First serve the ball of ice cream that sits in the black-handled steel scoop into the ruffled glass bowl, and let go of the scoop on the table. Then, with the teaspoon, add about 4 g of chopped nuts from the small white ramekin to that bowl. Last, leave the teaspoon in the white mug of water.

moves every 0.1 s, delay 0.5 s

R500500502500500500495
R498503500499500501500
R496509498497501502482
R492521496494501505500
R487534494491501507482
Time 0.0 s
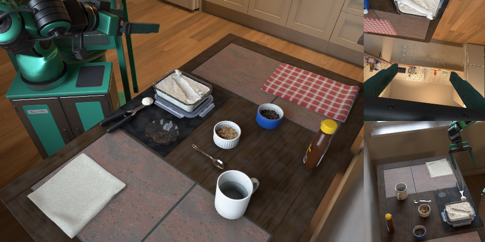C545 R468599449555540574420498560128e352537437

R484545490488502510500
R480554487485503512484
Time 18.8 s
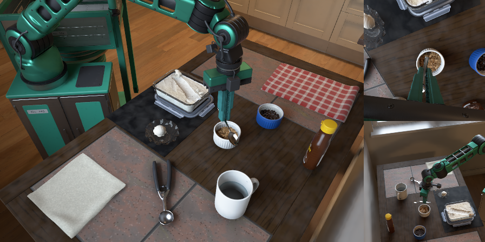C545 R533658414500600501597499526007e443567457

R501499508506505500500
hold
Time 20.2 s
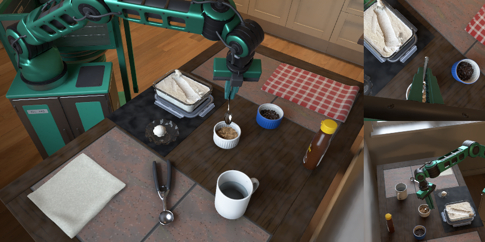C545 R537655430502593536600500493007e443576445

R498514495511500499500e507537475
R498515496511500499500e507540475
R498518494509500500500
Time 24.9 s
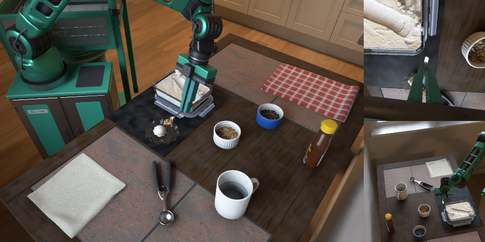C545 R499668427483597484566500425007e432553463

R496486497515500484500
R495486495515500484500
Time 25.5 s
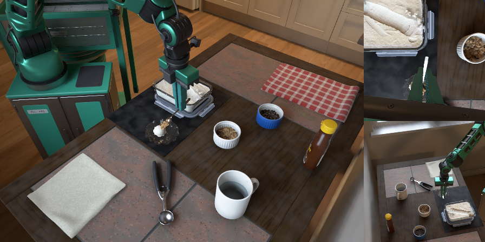C545 R497662426510599509566500425007e403544442

R488487490518500480500e446538444
R488488490517500480500e451543448
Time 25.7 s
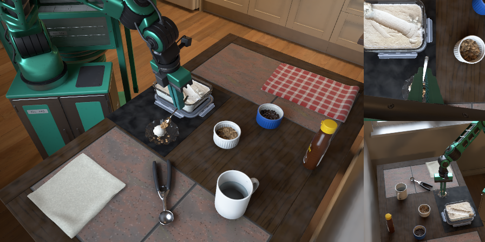C545 R496659425521596519566500425007e393544436

R489490490516500482500e457546452
R491492493513499486500
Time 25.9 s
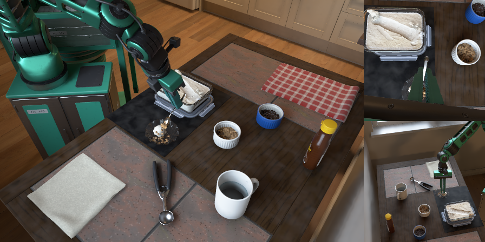C545 R494657423533590529566500425007e382546429

R493495494509499489500
R496497497506500493500
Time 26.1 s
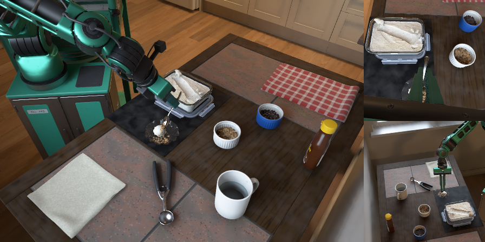C545 R492654421544580539566501425007e371551420

hold
R500499501501500499500
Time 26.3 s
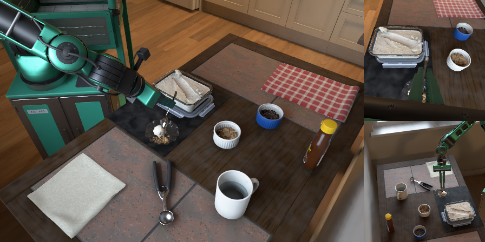C545 R489652418556566549566501425007e361558412

hold
hold
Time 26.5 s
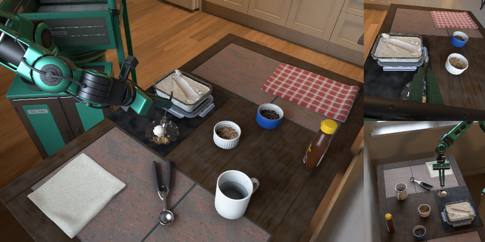C545 R487651417560559553566500425007e356564407

hold
hold
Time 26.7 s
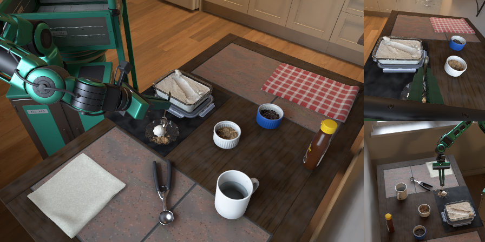C545 R487651417561558554566501425007e354566405

hold
R500498501
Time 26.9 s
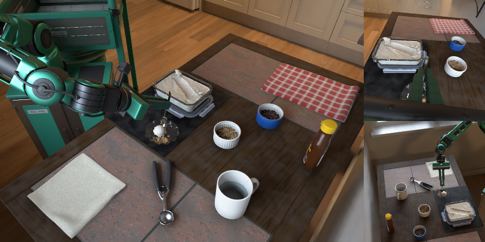C545 R487651417561557554566500425007e354566405

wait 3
R500494501
R501488499
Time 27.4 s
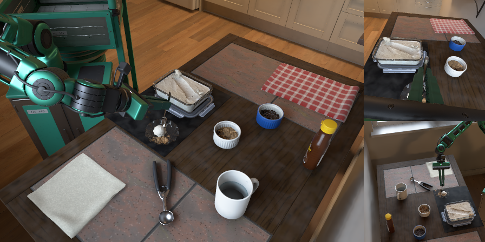C545 R487651417561557554566500425007e354566405

R506479494499503501500
R513472487499505501500
R522468477498509502500
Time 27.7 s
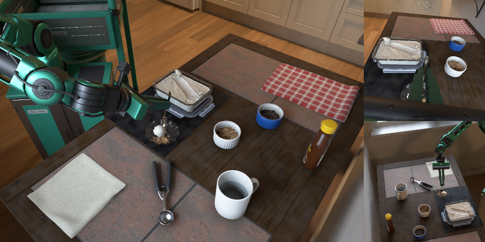C545 R487651417561558554566500425007e354566405

R528469468498512503500
R534470463497514503500
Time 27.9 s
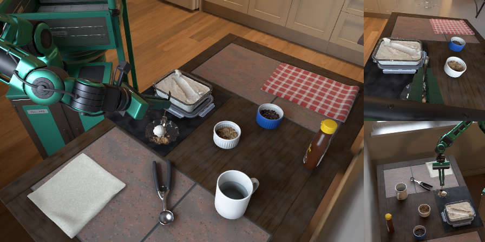C545 R488648416561558554566500425007e354565406

R537474458497516503500
R539479456497517504500
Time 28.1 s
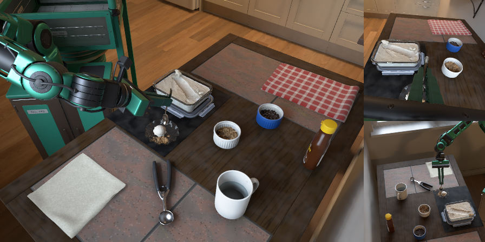C545 R490643414563559551563500423007e354563407

R540483453497517504500
R540489453497517504500e542514494
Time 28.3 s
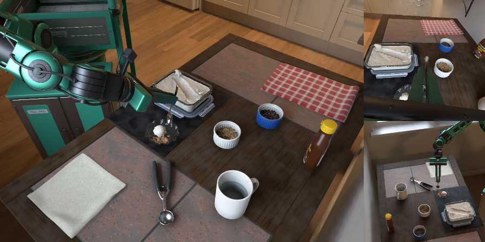C545 R497635404566561544555501416007e357561409

R539493452498517505500
R539499452498518505500
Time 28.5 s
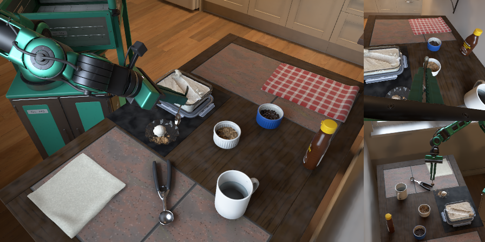C545 R503631398568563537548501412007e363559411

R538502453498517505500
R537508454498517504500
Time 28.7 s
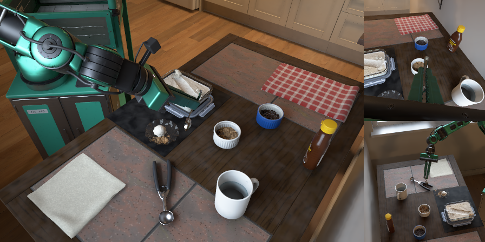C545 R511628388570566528537501407007e370559412

R533513456498516504500
R526517464498513502500
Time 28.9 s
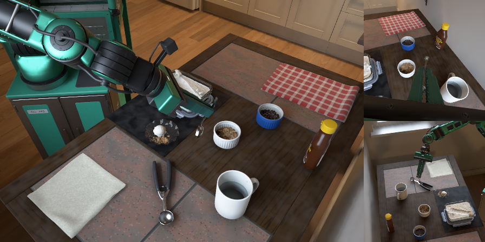C545 R521626375570569518523502403007e379561411

R517518475499509501500
R508515486499506499500
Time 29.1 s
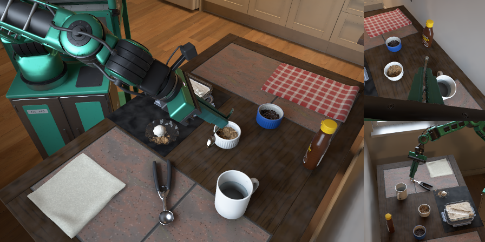C545 R527626367569571511514501401007e389563412

R502510495
R499504499
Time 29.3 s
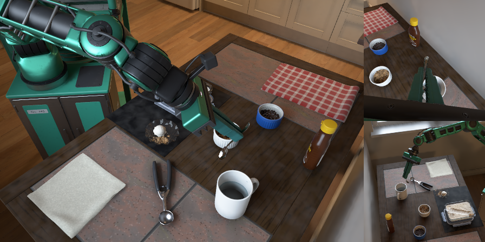C545 R534629357568573503503501400007e400568413

hold
hold
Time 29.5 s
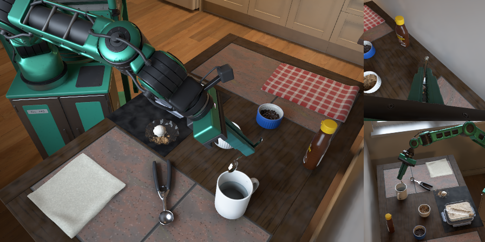C545 R539634351567574497495501400007e406572413

R499499502
R499500502
